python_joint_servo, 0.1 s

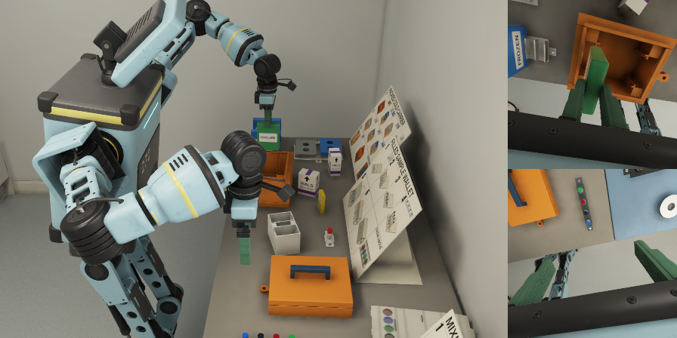R joints 120 70 -89 98 -80 108 -151, 411 -442 359, 1 0 -100, 0 -100 0, 110. L joints -28 132 25 108 117 -63 31, 422 355 247, 1 0 -100, -6 -100 0, 21. Torso joints 511. Base. Camera 491 -1278 1036, -6 85 -51, 100 6 -2
right.servo_j([2.093, 1.229, -1.562, 1.706, -1.403, 1.890, -2.638])
right.gripper.move(0.110)
left.servo_j([-0.490, 2.304, 0.436, 1.890, 2.046, -1.094, 0.541])
left.gripper.move(0.021)
torso.move(0.511)
base.move(0.000, 0.000, 0.000)

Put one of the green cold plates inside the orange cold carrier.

right.servo_j([2.092, 1.230, -1.562, 1.705, -1.404, 1.890, -2.640])
left.servo_j([-0.504, 2.276, 0.422, 1.870, 2.035, -1.087, 0.505])
left.gripper.move(0.000)
